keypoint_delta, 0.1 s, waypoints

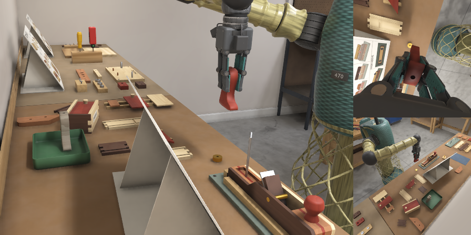R 151 228 925, 0 100 1, 96 0 29, 23. Base. Camera 1324, 1 34 94, 100 -3 0

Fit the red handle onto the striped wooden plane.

R514500444509500503492501494 B500500500
